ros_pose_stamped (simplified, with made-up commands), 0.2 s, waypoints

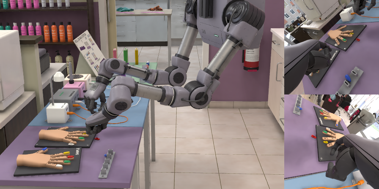R 559 -173 73, 1 1 -100, 83 56 1, 10, tips 15 29 109, 22 64 110, 5 43 74, -11 41 66, -27 38 59. L 613 149 89, 1 -12 -99, -69 72 -9, 0, tips 27 -83 88, 26 -110 121, 5 -41 64, -11 -37 59, -27 -37 55. Base. Camera 890 1659 739, -27 -91 -30, -96 29 -2
right_pose: {position: {x: 0.5594, y: -0.1733, z: 0.0729}, orientation: {x: 0.471, y: 0.882, z: 0.007, w: 0.001}}
right_gripper: {position: 0.0096}
right_thumb: {thumb_x: 0.0153, thumb_y: 0.0290, thumb_z: 0.1087}
right_index: {index_x: 0.0224, index_y: 0.0637, index_z: 0.1096}
right_middle: {middle_x: 0.0050, middle_y: 0.0434, middle_z: 0.0743}
right_ring: {ring_x: -0.0114, ring_y: 0.0405, ring_z: 0.0657}
right_little: {little_x: -0.0270, little_y: 0.0376, little_z: 0.0593}
left_pose: {position: {x: 0.6129, y: 0.1490, z: 0.0894}, orientation: {x: 0.372, y: -0.926, z: 0.058, w: 0.021}}
left_gripper: {position: 0.0000}
left_thumb: {thumb_x: 0.0268, thumb_y: -0.0833, thumb_z: 0.0877}
left_index: {index_x: 0.0264, index_y: -0.1098, index_z: 0.1212}
left_middle: {middle_x: 0.0050, middle_y: -0.0406, middle_z: 0.0635}
left_ring: {ring_x: -0.0112, ring_y: -0.0375, ring_z: 0.0589}
left_little: {little_x: -0.0269, little_y: -0.0366, little_z: 0.0548}
base: {forward: 0.0000, left: 0.0000, turn_left: 0.000}

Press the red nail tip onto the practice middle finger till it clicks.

right_pose: {position: {x: 0.5595, y: -0.1733, z: 0.0727}, orientation: {x: 0.470, y: 0.882, z: 0.007, w: 0.001}}
right_gripper: {position: 0.0099}
right_thumb: {thumb_x: 0.0153, thumb_y: 0.0282, thumb_z: 0.1087}
right_index: {index_x: 0.0227, index_y: 0.0637, index_z: 0.1096}
right_middle: {middle_x: 0.0050, middle_y: 0.0435, middle_z: 0.0744}
right_ring: {ring_x: -0.0114, ring_y: 0.0405, ring_z: 0.0658}
right_little: {little_x: -0.0273, little_y: 0.0375, little_z: 0.0594}
left_pose: {position: {x: 0.6154, y: 0.1277, z: 0.0843}, orientation: {x: 0.335, y: -0.940, z: 0.061, w: 0.021}}
left_thumb: {thumb_x: 0.0269, thumb_y: -0.0831, thumb_z: 0.0876}
left_index: {index_x: 0.0266, index_y: -0.1107, index_z: 0.1213}
left_middle: {middle_x: 0.0050, middle_y: -0.0400, middle_z: 0.0640}
left_ring: {ring_x: -0.0111, ring_y: -0.0375, ring_z: 0.0588}
left_little: {little_x: -0.0267, little_y: -0.0366, little_z: 0.0548}
base: {forward: 0.0000, left: 0.0001, turn_left: 0.000}
